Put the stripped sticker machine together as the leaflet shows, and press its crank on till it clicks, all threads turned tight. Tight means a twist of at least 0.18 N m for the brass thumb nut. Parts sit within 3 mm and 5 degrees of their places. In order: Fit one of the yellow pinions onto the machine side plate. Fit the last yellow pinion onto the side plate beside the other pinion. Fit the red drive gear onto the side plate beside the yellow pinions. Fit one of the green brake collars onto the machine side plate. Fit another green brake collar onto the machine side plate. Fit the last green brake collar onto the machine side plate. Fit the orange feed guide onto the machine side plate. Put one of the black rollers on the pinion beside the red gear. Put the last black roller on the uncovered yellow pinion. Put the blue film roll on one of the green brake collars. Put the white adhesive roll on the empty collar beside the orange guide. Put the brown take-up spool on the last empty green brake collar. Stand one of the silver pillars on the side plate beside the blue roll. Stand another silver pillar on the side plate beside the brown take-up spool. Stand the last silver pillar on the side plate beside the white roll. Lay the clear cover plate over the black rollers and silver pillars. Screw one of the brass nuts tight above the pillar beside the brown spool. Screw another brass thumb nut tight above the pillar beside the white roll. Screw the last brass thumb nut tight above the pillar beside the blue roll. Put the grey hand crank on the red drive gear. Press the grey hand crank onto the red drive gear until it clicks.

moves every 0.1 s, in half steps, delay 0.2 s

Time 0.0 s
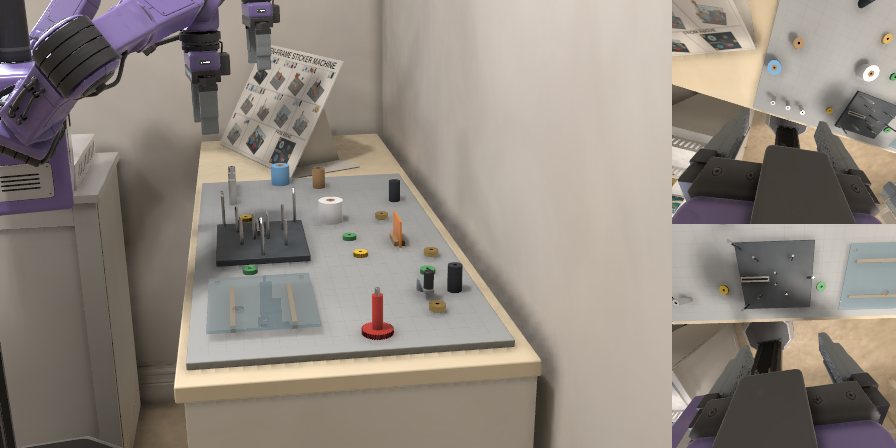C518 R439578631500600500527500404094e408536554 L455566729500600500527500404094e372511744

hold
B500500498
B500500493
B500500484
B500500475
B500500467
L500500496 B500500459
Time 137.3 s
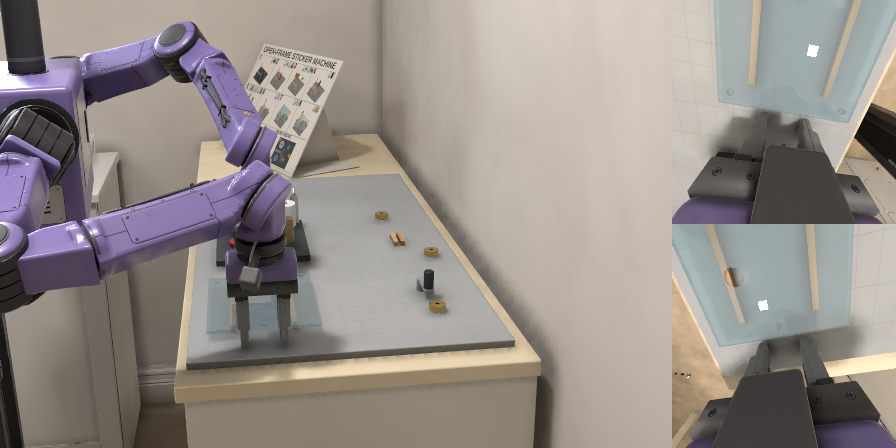C518 R469634536499600508599500512044e393590498 L462634596501600492401500489044e425551671

R498500506 L500500494
R499500512 L503500488
R499500518 L503500484
R499498516 L503498484e502518492
R499498512 Le504516498
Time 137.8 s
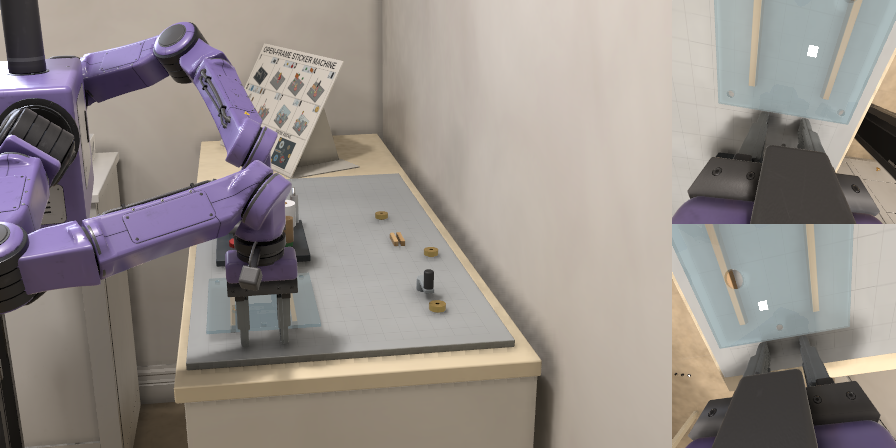C518 R469634536499600508599500512044e393590498 L462634595501600492401500489044e425551670

L500498492498500502500
hold
hold
hold
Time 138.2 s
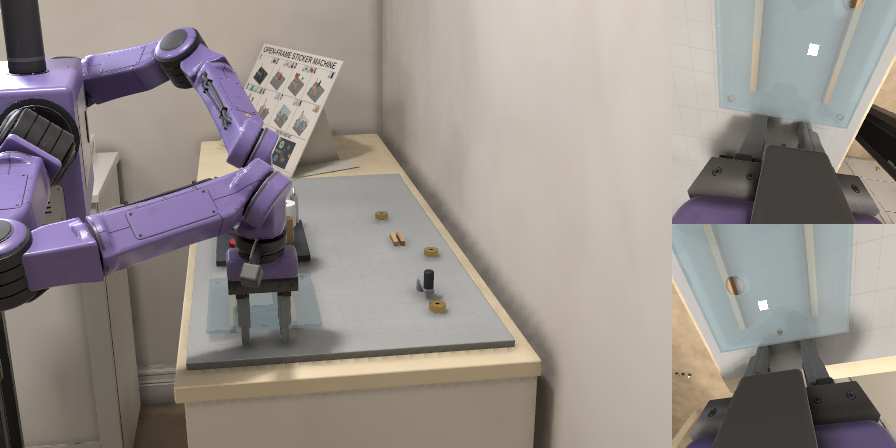C518 R469634538499600507599500511044e394589498 L462634594501600493401500489044e426553669

R498470508 L498470492
R497438510 L498440492
R497404514 L498402496
R495390524 L496388508
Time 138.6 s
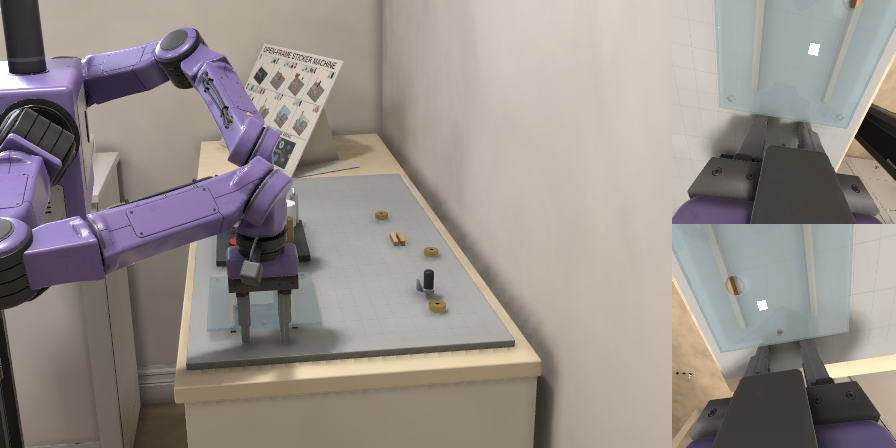C518 R469632538499600507599500511044e394588498 L463632594501600493401500489044e426553669

R493398554 L494394538
R491418590 L494418574e491446586
R490450622 L492450606e494456614
R488474642 L491476626e491468626
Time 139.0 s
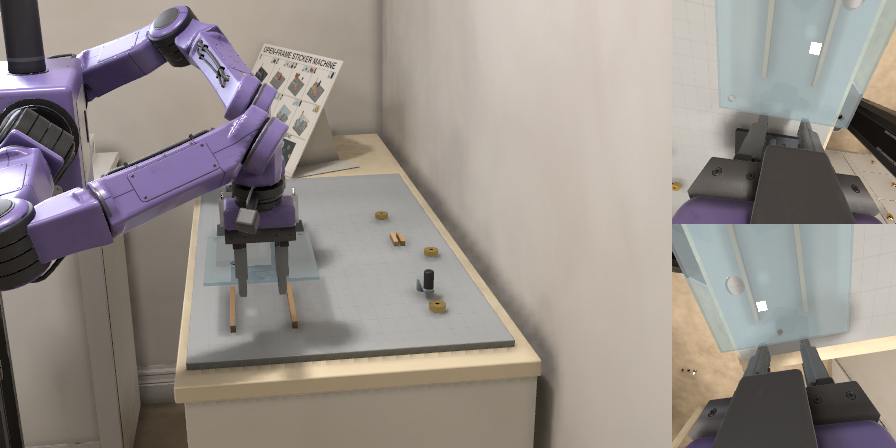C518 R469615541499600507599500511044e398582497 L462615598501600493401500489044e423543673

R488490648504498500500 L489492632e485476627
R486498649 L489498634e477482627
R486498647 L489498632498498500500e469488625
R486498649 L489498634e464494620
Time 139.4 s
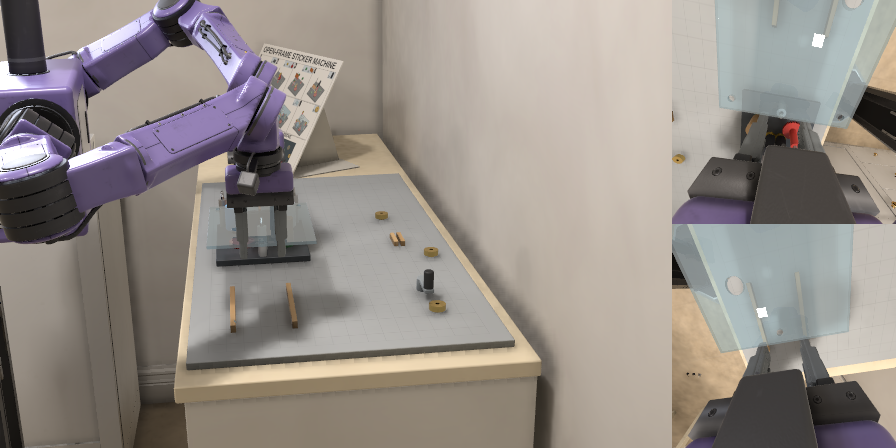C518 R467611563499600506599500511044e408569499 L461611620501600492401500489044e422537693

R486498649 L489498634e456500616
R488498650 L489498634e450504612
R488500648 L489498632e444510605
R487502637 L490502622e443514595
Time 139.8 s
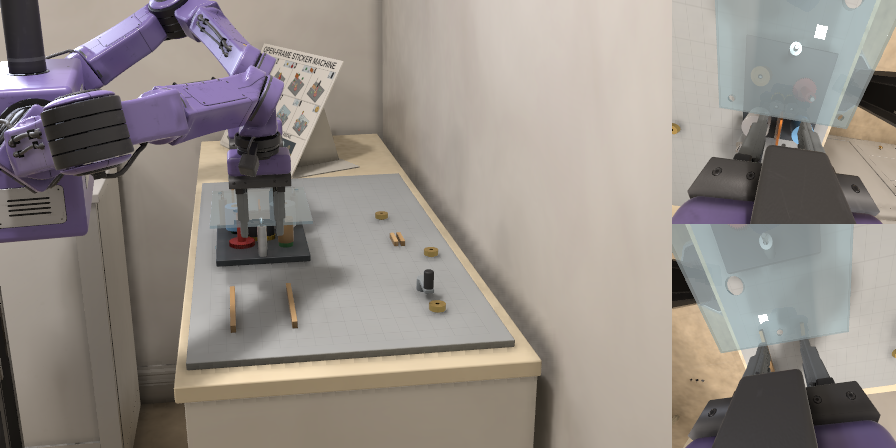C518 R465611587499600506599500511044e422552509 L459611643501600492401500489044e415535714

R488512608 L493514592
R492522572 L495524556
R496522536 L499522520
hold
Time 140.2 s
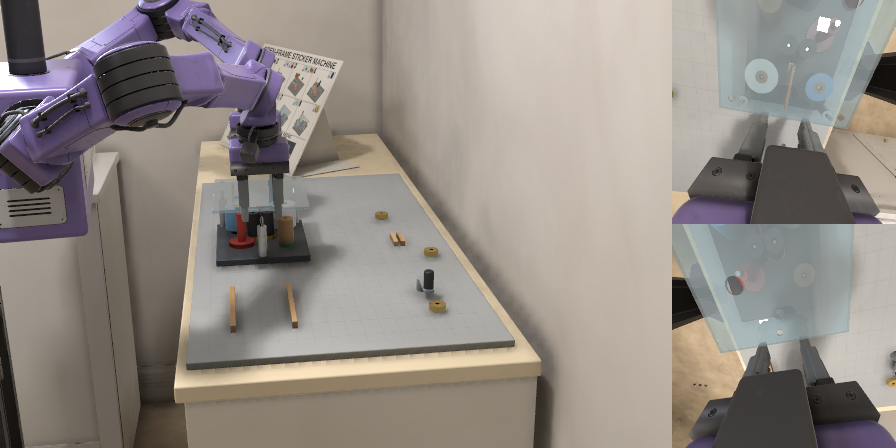C518 R463612608499600506599500511044e435541525 L457612664501600492401500489044e406538731

hold
R496498508 L498498492
L498498494
hold
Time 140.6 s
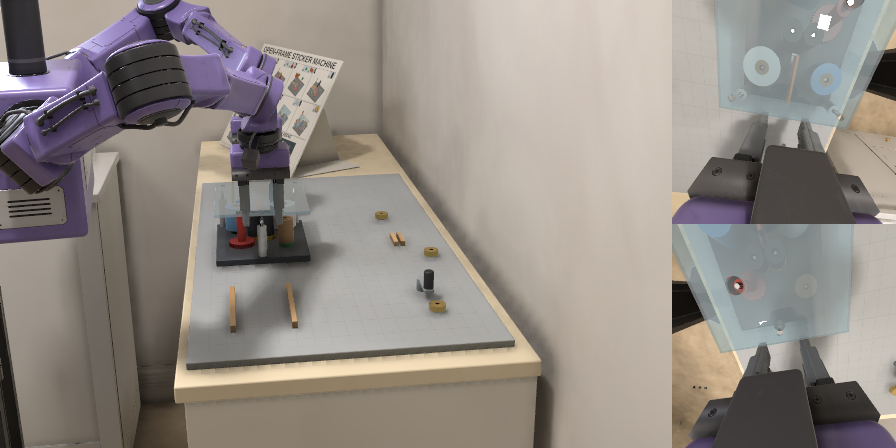C518 R463615610499600507599500511044e437541529 L457615666501600493401500489044e405539733

R498498508
hold
hold
R498504508504498500500 L498502492
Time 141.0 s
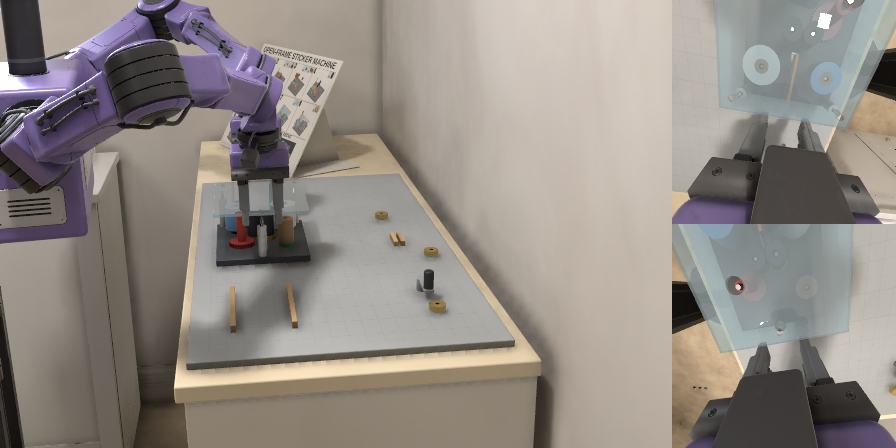C518 R463614610499600507599500511044e437541528 L457615666501600493401500489044e405539733

R498510506506496500500 L497506490498496500500
R498514506 L497512490
R498514506 L497512490
L498508492
R496504508
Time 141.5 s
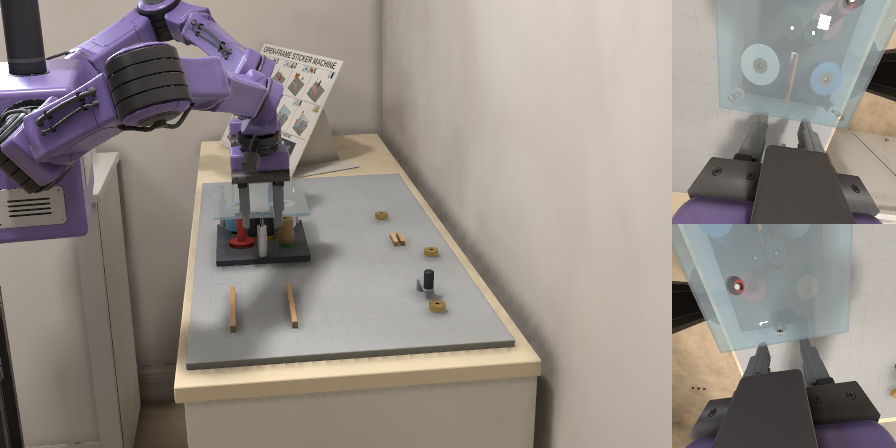C518 R463616610499600508599500512044e437542528 L457616666501600493401500488044e405539733

hold
hold
hold
R498504508 L500506492
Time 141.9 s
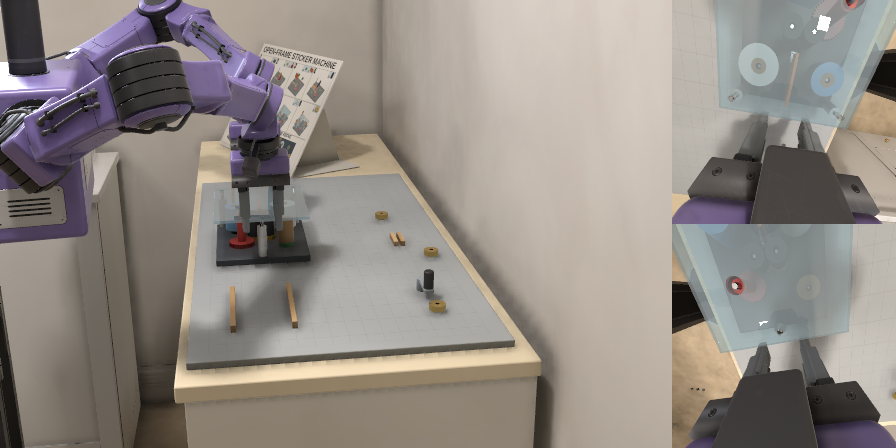C518 R463617610499600509599500512044e438542528 L456617666501600493401500488044e405539733

R498510508 L500512492
R496516508502500500500 L500518492496500500500
R496516506 L500516492
L500510492
R498504508 L498504492
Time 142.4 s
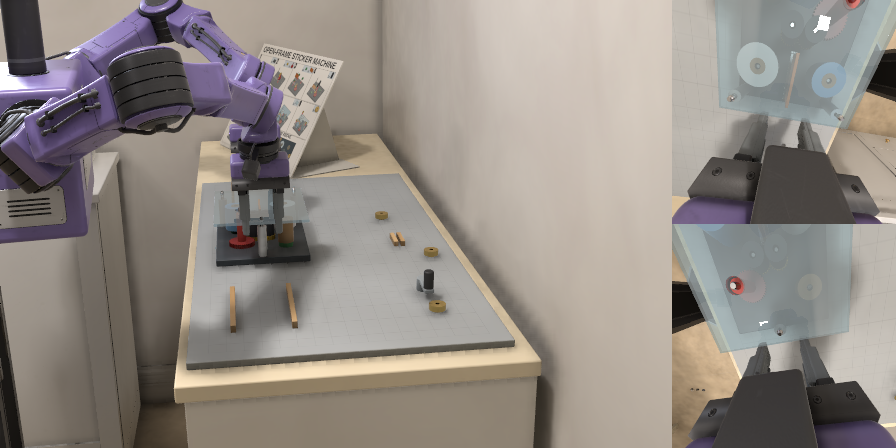C518 R463619610499600508599500512044e438542528 L456619666501600493401500488044e406540733

hold
hold
hold
R498500500 L500500498
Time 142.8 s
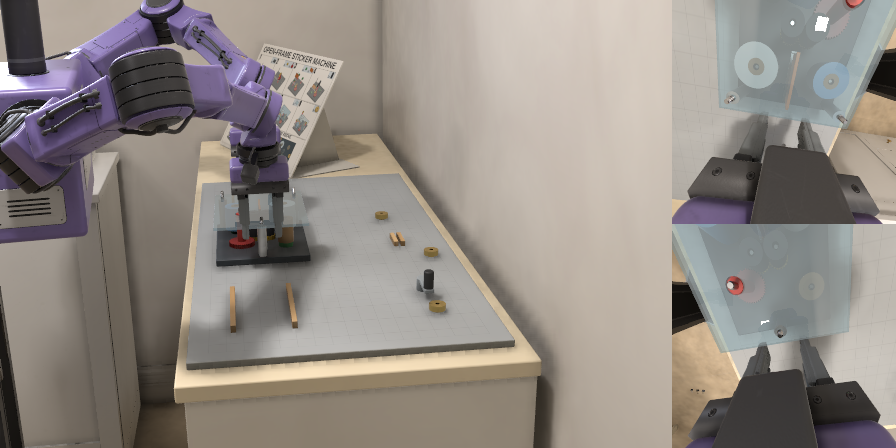C518 R463620610499600508599500511044e438543528 L456620666501600493401500489044e406540733

R498500494 L498498506
R501498486 L497498512
R501498482 L497498518
R501498486
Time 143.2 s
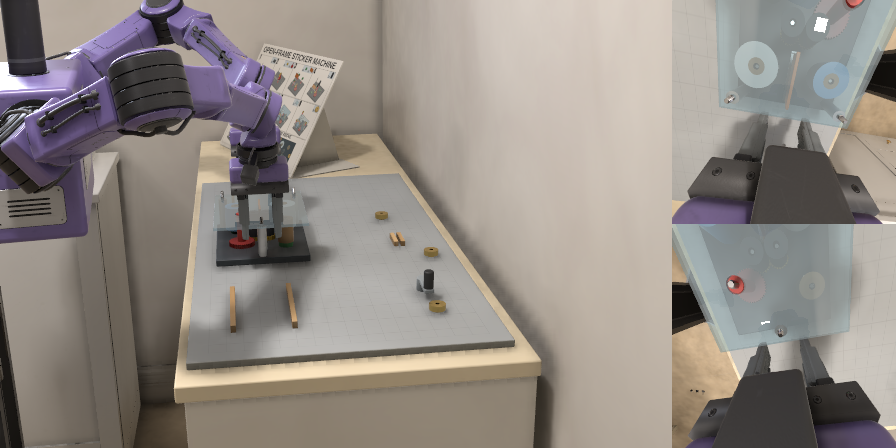C518 R463620609499600509599500512044e438543528 L456620666501600492401500489044e406541733

hold
L500500502
hold
hold
R502472500 L502470500e496494502
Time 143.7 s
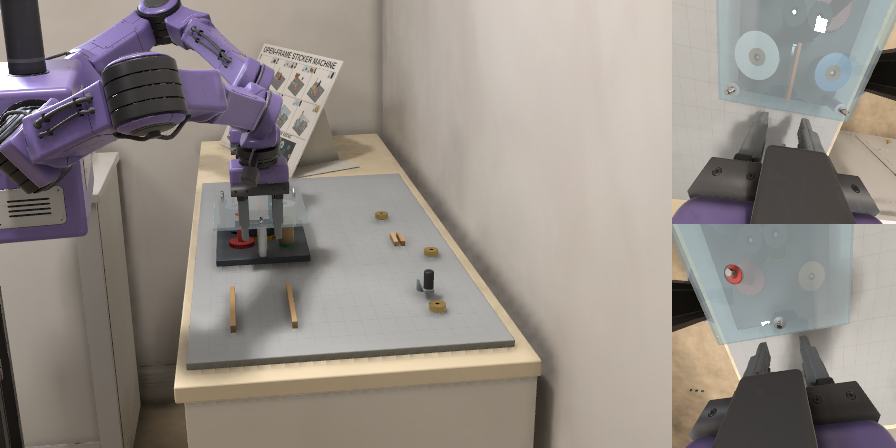C518 R463620607499600509599500512044e437544525 L456620668501600492401500488044e404541735

R508446500 L508442500500496500500e490482499
R536430508502508500500 L528428501498480500500e492474492
R569438514504518500500 L550440503498460500500e501474478
R611464524506530500500 L578468504496436500500e516480467
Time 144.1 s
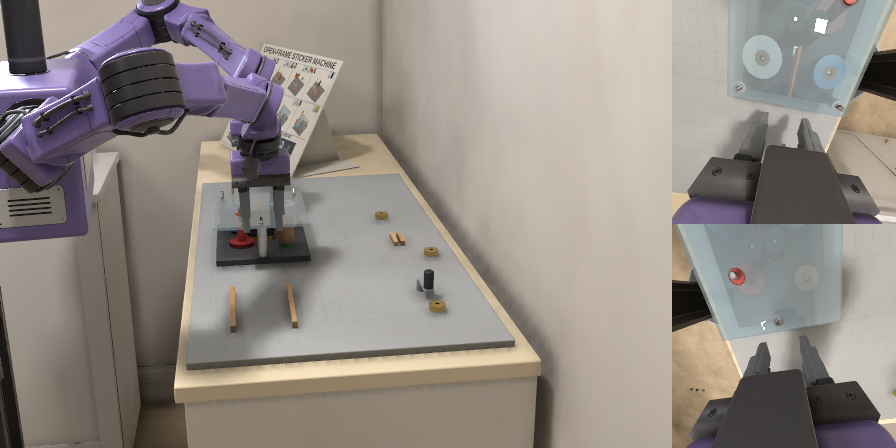C518 R464615607499600510599500512044e436542525 L457614668501600491401500487044e404540735

R639494527506536500500 L600494505496422498500e528490457
R655516530506540500500 L612512508494412498500
R659524530506540498500 L614518508494410496500
R659524532508540496500e555526587 L614520508494410494500
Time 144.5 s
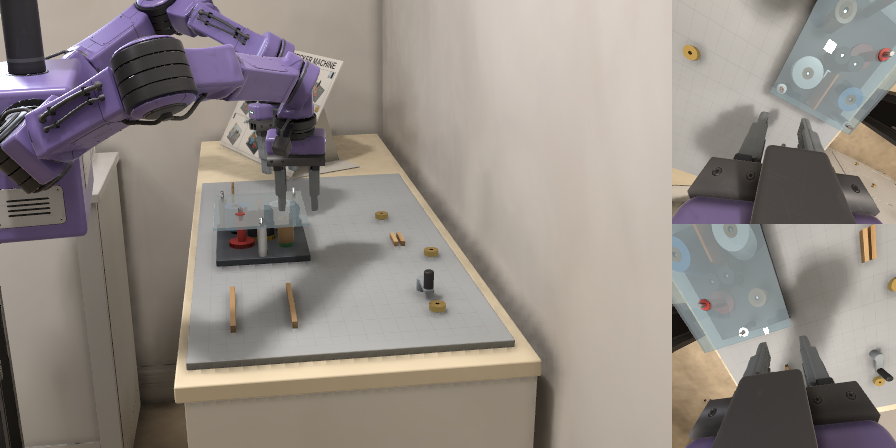C518 R482609611500599513600500495044e439540531 L470609669505599491412500452044e405536730

R657524530508540494500e555538591 L614520508496410494500
R659524530508542494500e553548601 L614522508496410492500
R657528530506542494500e548558615 L616522510498410492500
R643544528506538494500e542570618 L614524510498410492500
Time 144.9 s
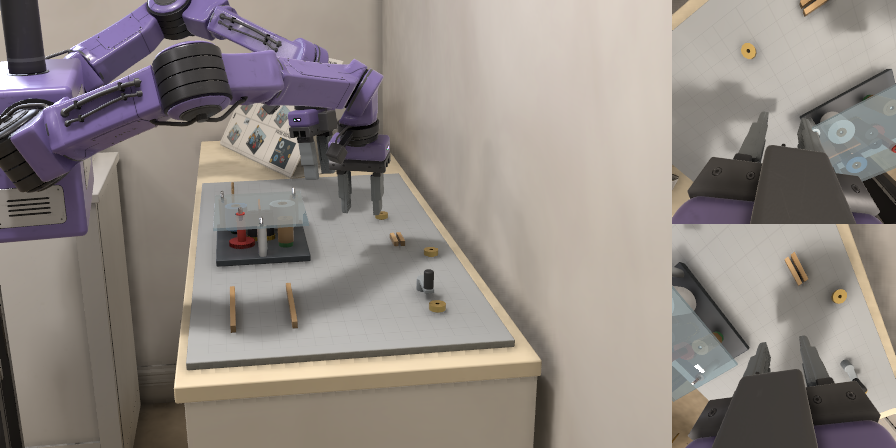C518 R509613617504599516596501472044e448544546 L489612671512599492449499414044e413536720

R619560524504532494500e534586616 L608526512500410492500
R579572514504522496500 L596538511500418492500
R544570508 L580554508500430492500
R516548503 L554566505500456494500
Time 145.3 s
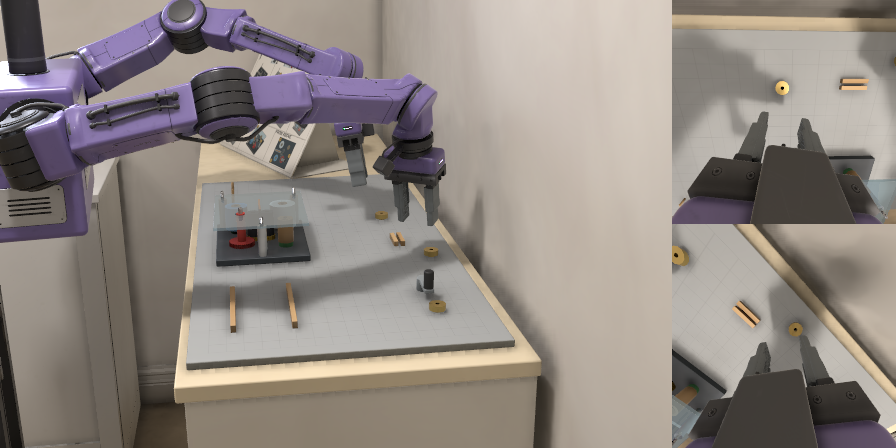C518 R533620622509598518588501452044e455555566 L508616673518598500500500400044e422542706

R504524502 L530570502500478496500
R502506500 L512552503
hold
hold
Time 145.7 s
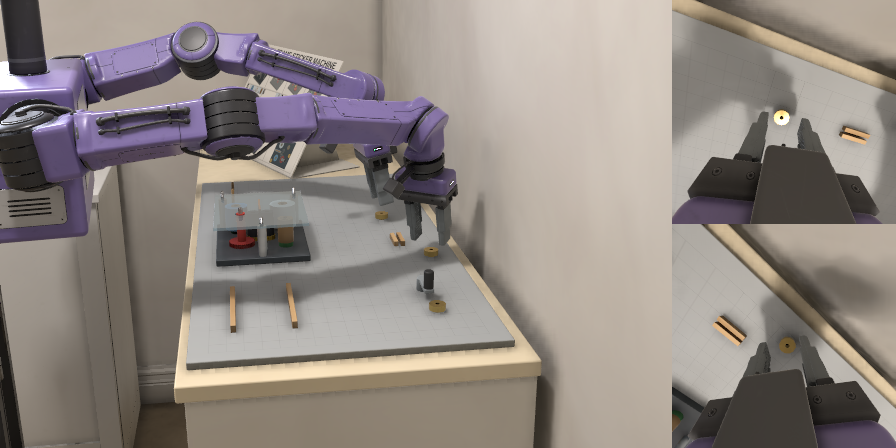C518 R536628622510598518586500449044e457563573 L518627674519598505525500403044e428553695

hold
hold
L500500500
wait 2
R502512500
R506524498498500500500
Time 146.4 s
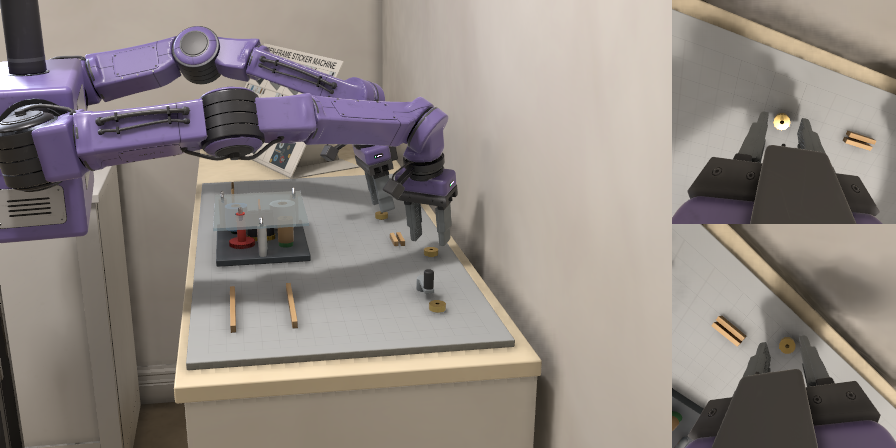C518 R536628622511598518586500449044e457563573 L518629674520598505525499403044e428555694

R506534500
R504530500
hold
R500508500
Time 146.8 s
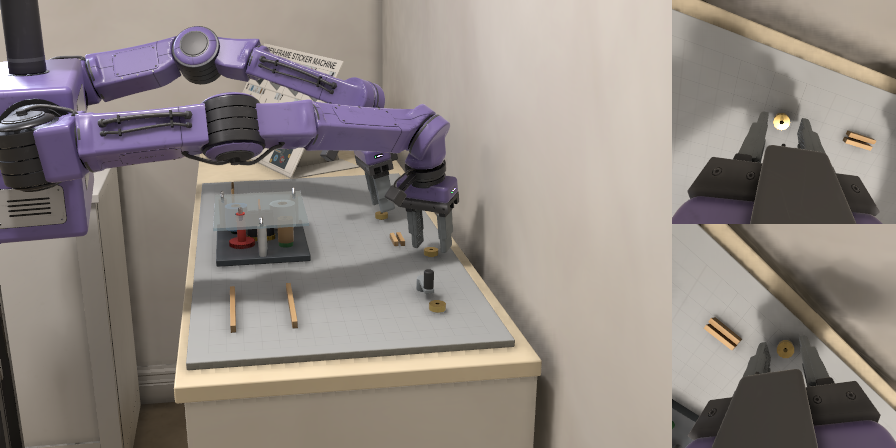C518 R537632622511598518586500449044e457566575 L518629674520598505525499403044e429555694

hold
R500500500
hold
hold
hold
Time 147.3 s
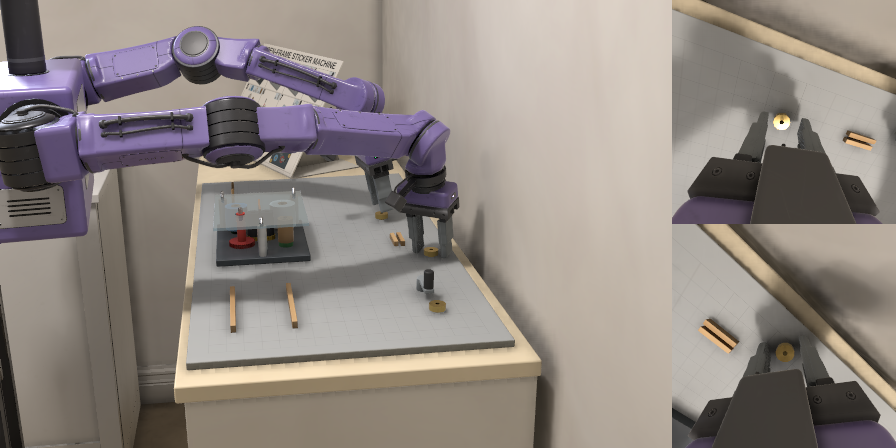C518 R537634622511598517586500449044e457567576 L518629674520598505525499403044e429555694

R500498500500500500472
hold
hold
hold
hold
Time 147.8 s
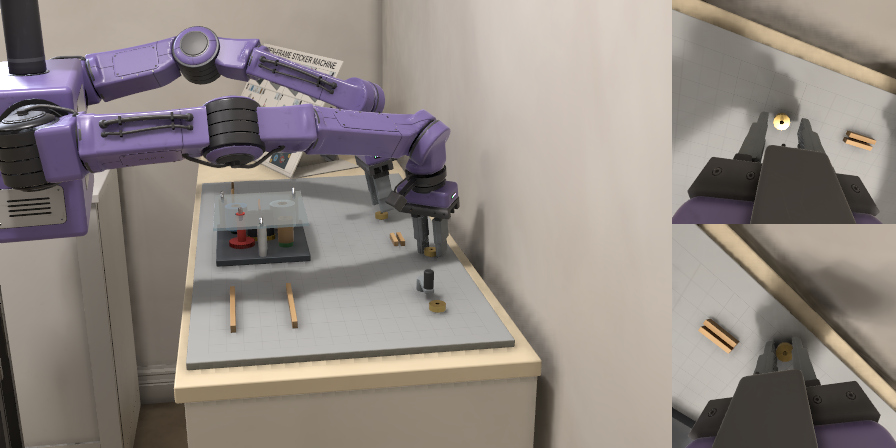C518 R537634622511598517586500449024e457567576 L518629674520598505525499403044e429555694

hold
R494474500
R484448499500496500500
R452428497500478500500
R414428495500454500500
R376438493500434500500e476424381
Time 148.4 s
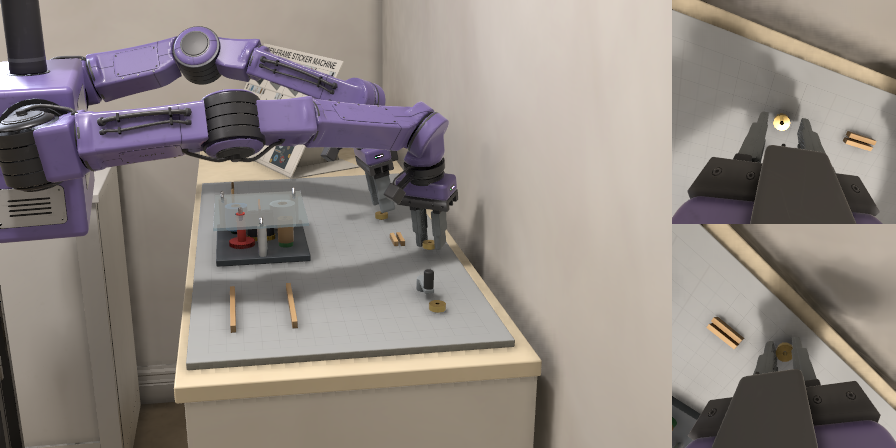C518 R536629622511598518587499450024e457564574 L518629674520598505525499403044e428555694

R354446494500424502500e468442380
R344452494500420502500
R342454494500420504500
R342456494500420504500
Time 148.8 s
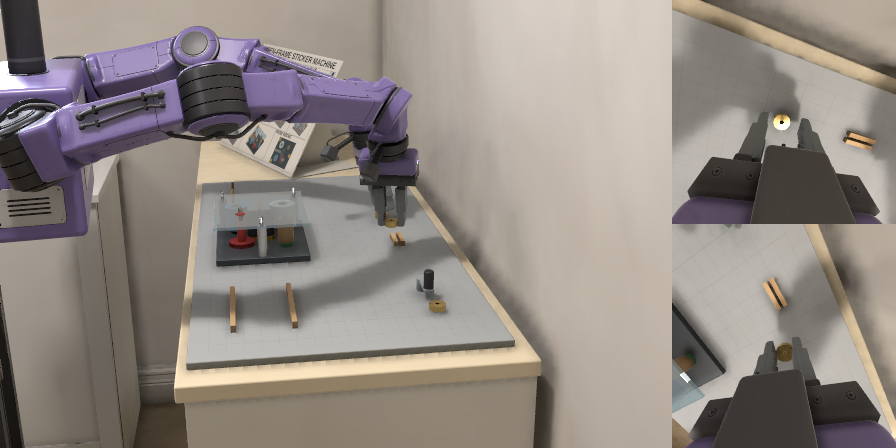C518 R516619621505598520599498484024e454551556 L518629674520598505525499403044e429555694

R340456494500420504500e464484428
R340456492500418502500e465490436
R344458490498418502500e469492446
R356468490498422502500e474494459
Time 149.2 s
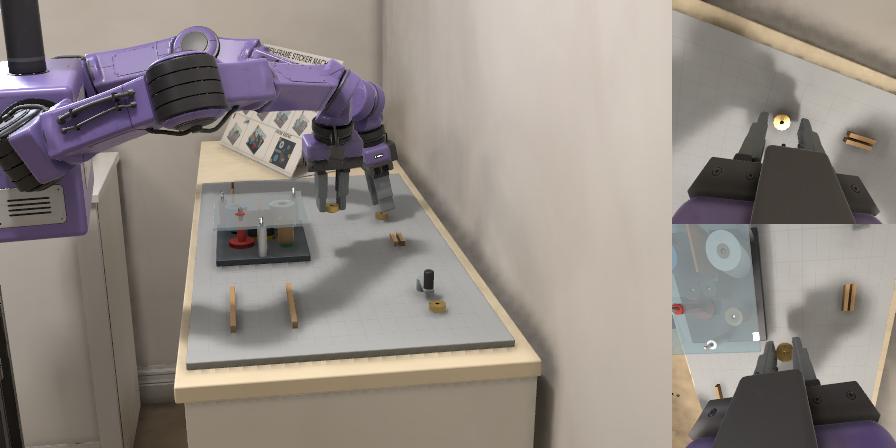C518 R492612620496598520597499525024e447546541 L518629674520598505525499403044e429555694

R374484491498432502500
R412512495500454502500
R450532497500476502500
R482532499
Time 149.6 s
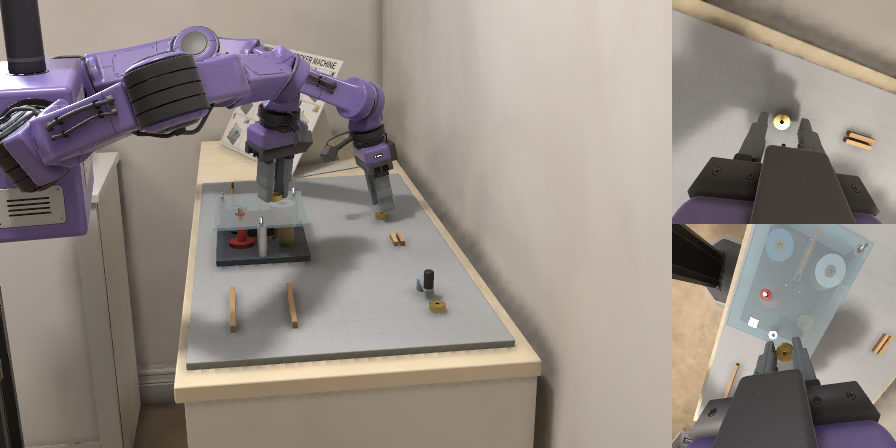C518 R465606618487598515573499568024e442545532 L518629674520598505525499403044e429555694

hold
hold
hold
hold
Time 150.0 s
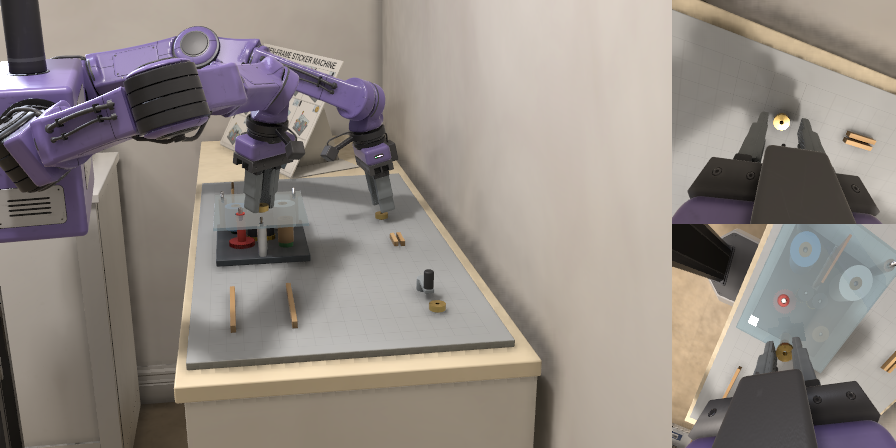C518 R461611618485598514569500573024e442546531 L518629674520598505525499403044e429555694

hold
R500500500
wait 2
R498506500
R500512500
R500518500
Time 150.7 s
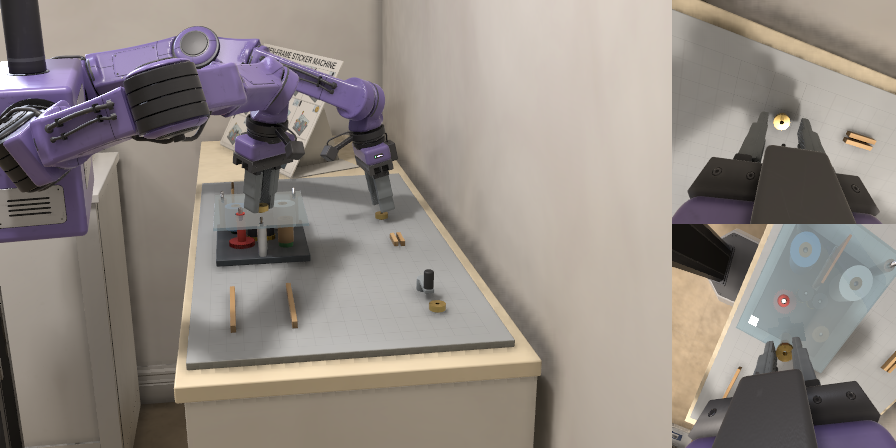C518 R461610618485598514569500573024e442546531 L518629674520598505525499403044e429555694

R500520500
hold
hold
hold
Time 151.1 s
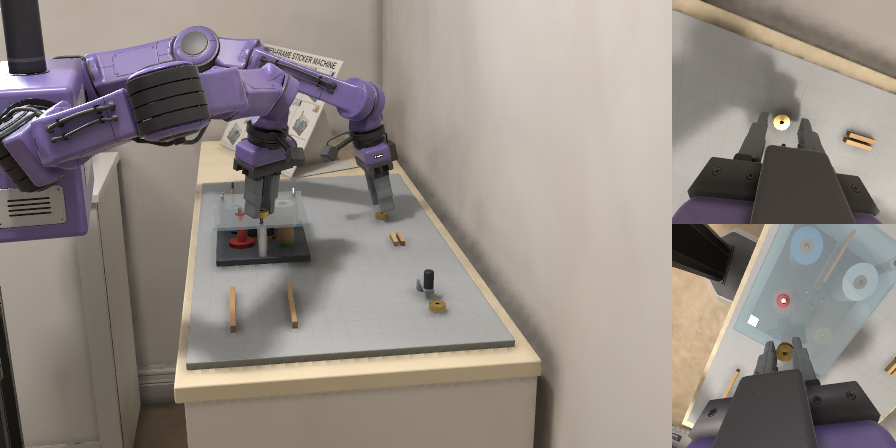C518 R461613618485598514569500573024e443547531 L518629674520598505525499403044e429555694

R500500500
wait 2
R500502500
R500506500
R500508500
hold
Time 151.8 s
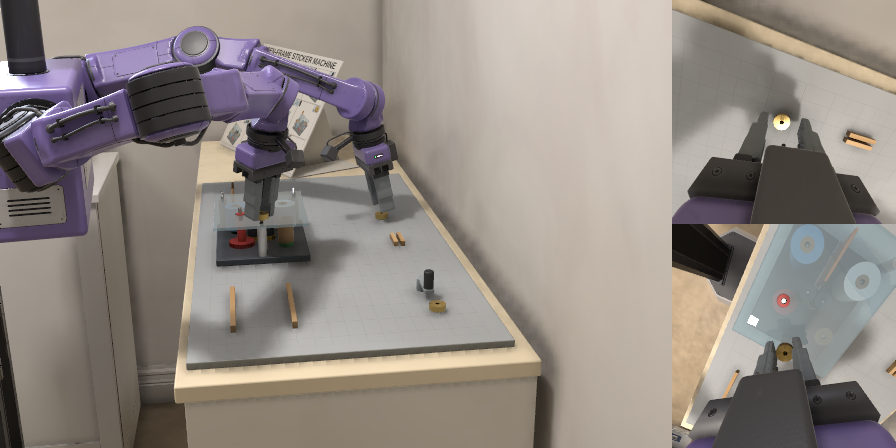C518 R461614618485598514569500573024e443548531 L518629674520598505525499403044e429555694

R498504500
R500504500500508500500
R500504502500546500500e491496489
R502504504500592500500
R504504504500628500500e477474485
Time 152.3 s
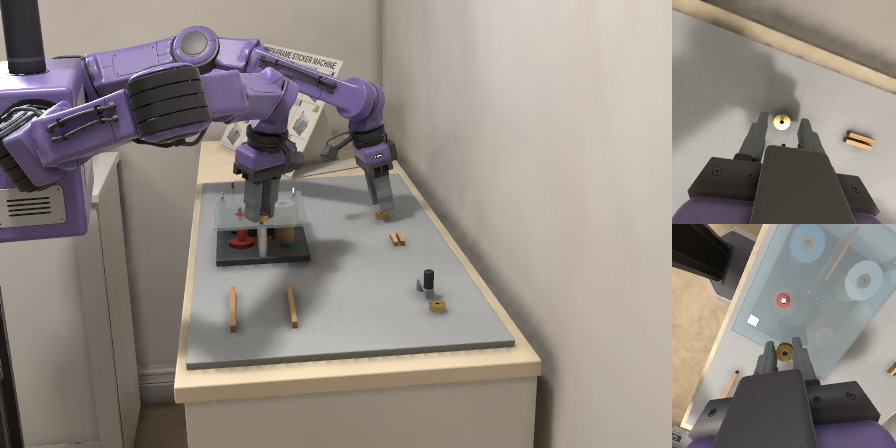C518 R461615618485598514569500572024e443548531 L518629674520598505525499403044e429555694

R506504502500642502500
R506504500500646502500
R504504498500646502500e477442515
R504502498500644502500
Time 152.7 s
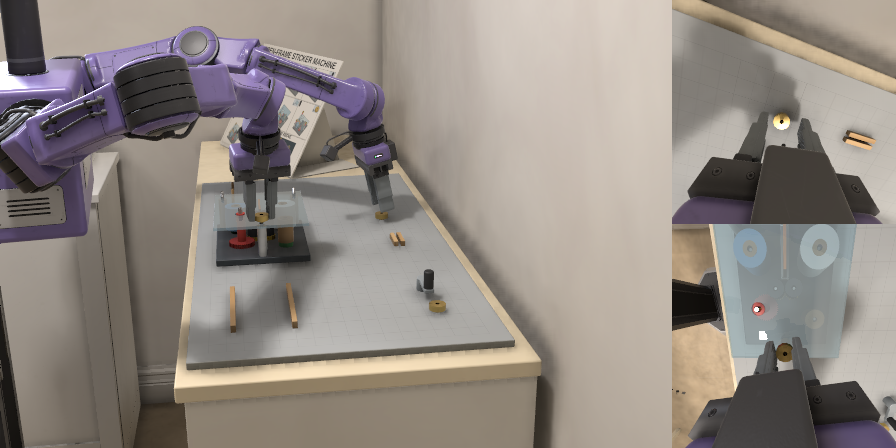C518 R462615618497598520598499518024e439544529 L518629674520598505525499403044e429555694

R502502496500644502500e479428547
R502502496500644502500
R500502494500646500500e474416581
R498502494500646500500
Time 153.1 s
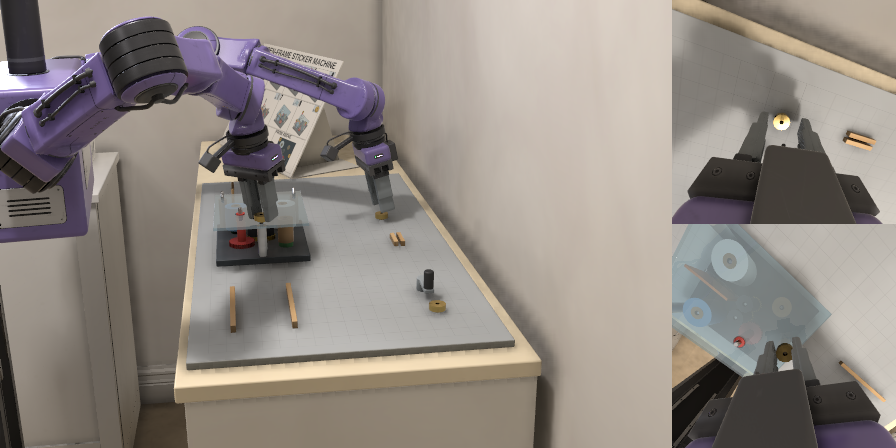C518 R463615618513598516578499438024e435533533 L518629674520598505525500403044e429555694

R496502494500646500500e467424600
R496502494500646500500
R494502496500646500500e466446606
R492502496500646500500
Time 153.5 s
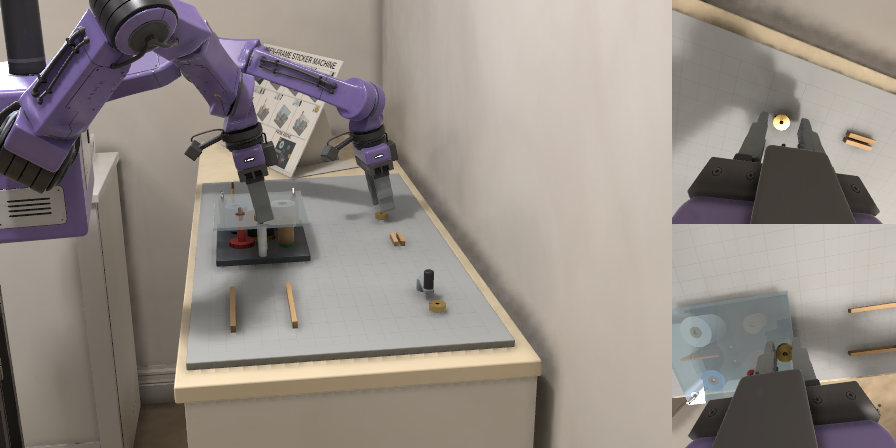C518 R464615617521598500505499400024e430518548 L518629674520598505525500403044e429555694

R492502498500638498500e471470591
R494500500500598498500
R496500502500552498500
hold
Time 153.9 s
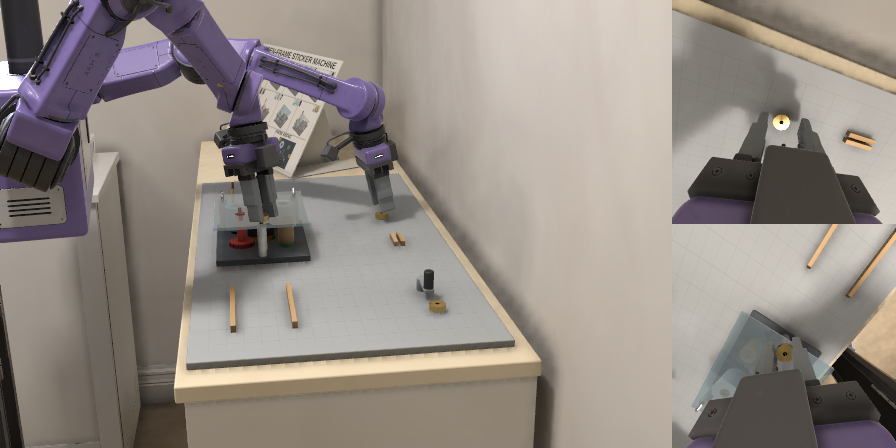C518 R464615615514598485428499431024e424510565 L518629674520598505525500403044e429555694

hold
R498500504
R498500504502500500510
hold
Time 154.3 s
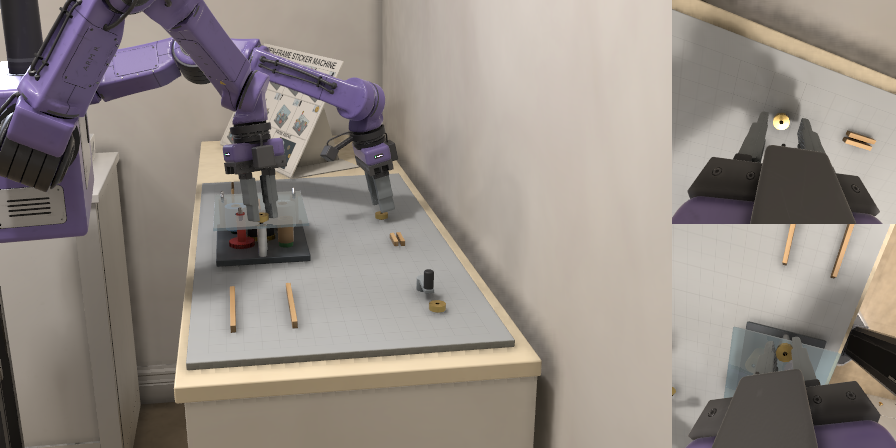C518 R463615615511598482414500448024e423509569 L518629674520598505525500403044e429555694

hold
hold
R500500500500492500500
R500502502506452504500
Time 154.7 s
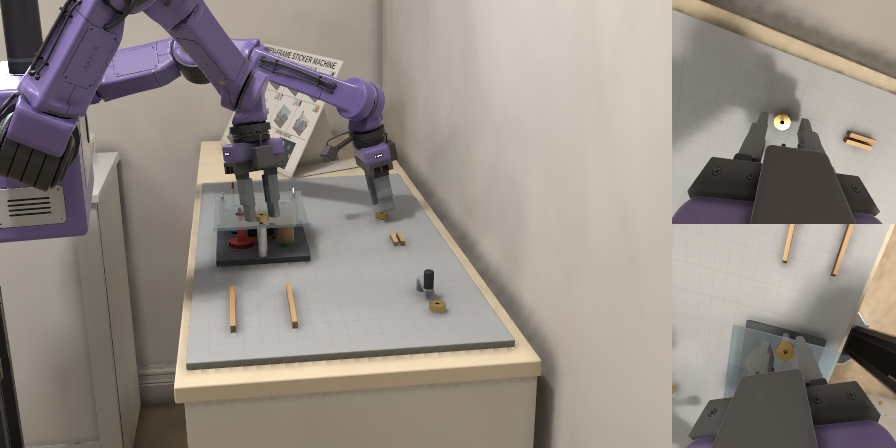C518 R463615616511598482414500448034e423510569 L518629674520598505525499403044e428555694

R500504504511406511500e537532416
R498506506513372517500
R498506504511360521500e560574385
R496506502507356522500
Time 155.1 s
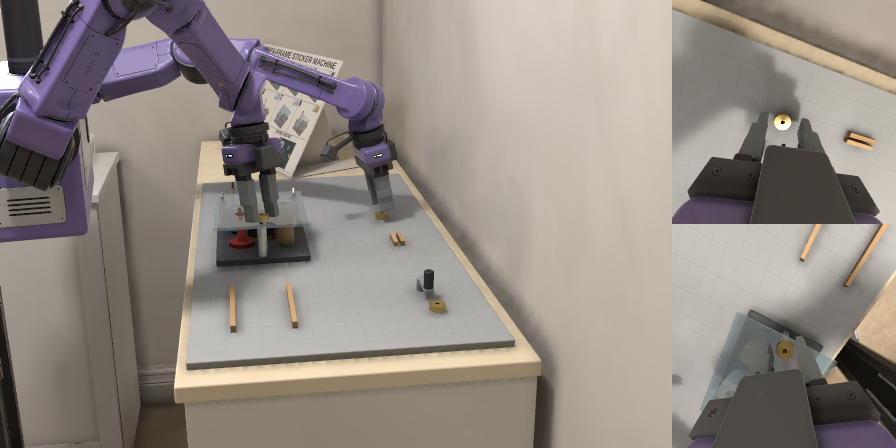C518 R463615616512599490436499423034e425511563 L518629674520598505525499403044e428555694

R496504502503356522500e554584425
R498502500499356516500
R498502500498356508500e536564462
R500502500498354502500
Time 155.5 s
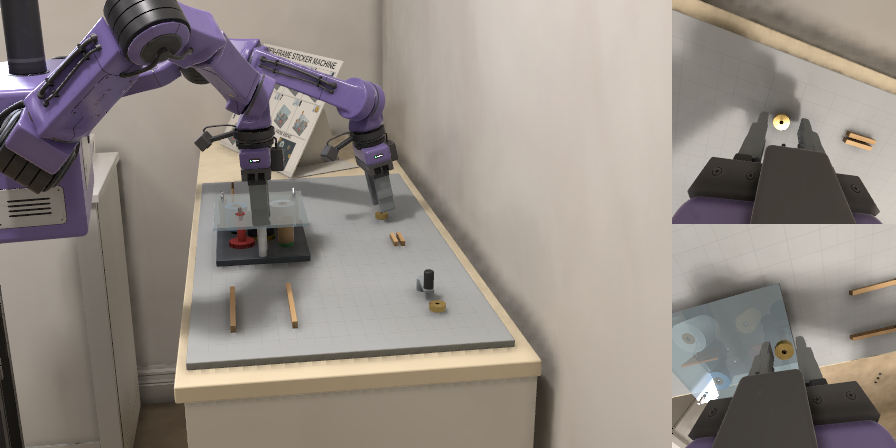C518 R462616617502600500515500401034e435524546 L518629674520598505525499403044e428555694

R500502500500354500500e525556473
R500500500500356500500
R500500500500356500500e521554479
R500500500500356500500
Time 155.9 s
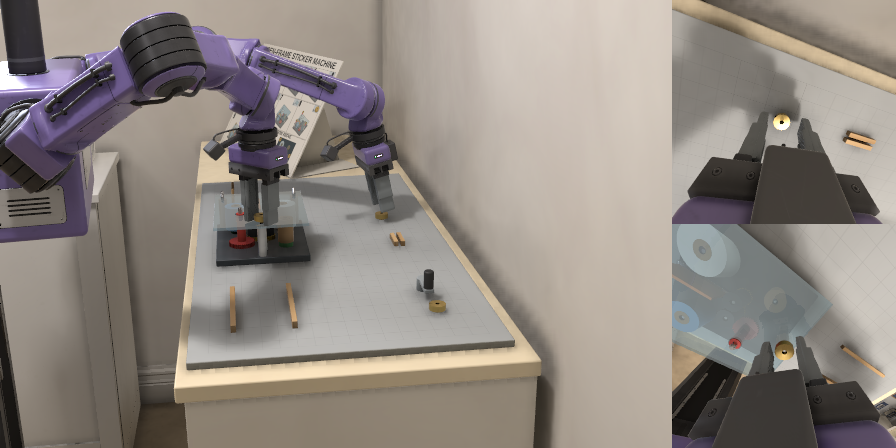C518 R462616616500600500585500447034e441534540 L518629674520598505525499403044e428555694

R498500500500356500500e517552483
R500500500500356500500
R500500500498356500500e515546491
R500500500498354500500
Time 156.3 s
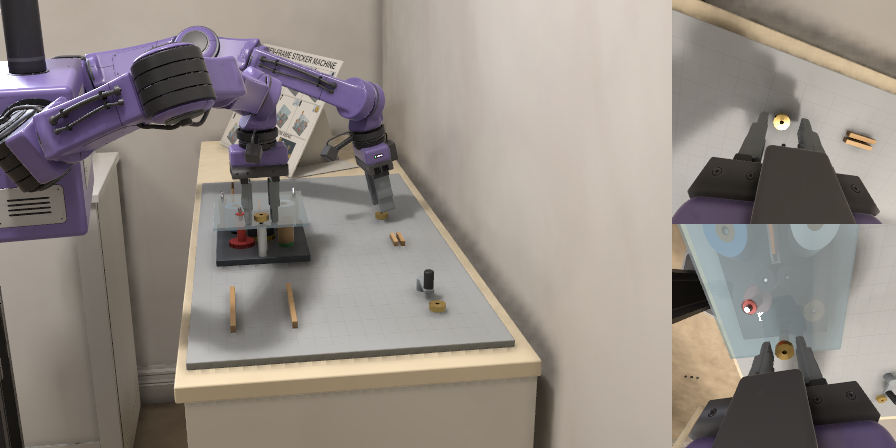C518 R462616616500600500595500530034e444543537 L518629674520598505525499403044e428555694

R498500502500354500500e512544493
R498500502500356500500
R500500500500356500500e509544490
R500500500500356500500
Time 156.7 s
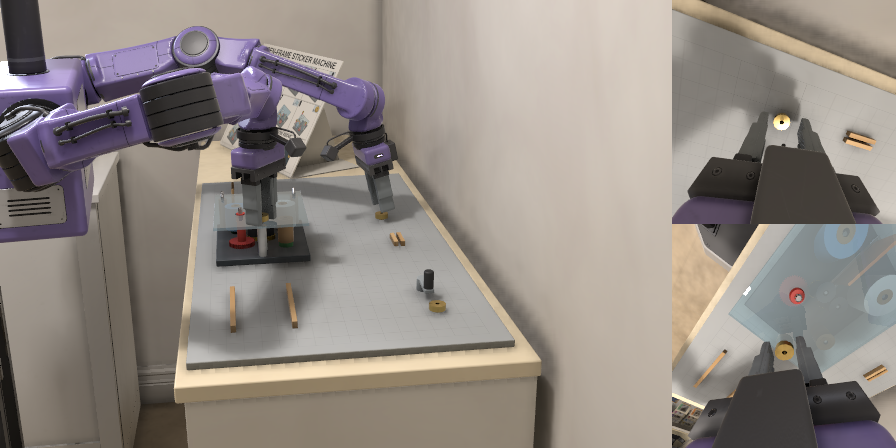C518 R462616617500600500539500592034e446550535 L518629674520598505525499403044e429555694

R500500500500362500480
R500500500500404500500
R500500500500450500500e502516496
hold
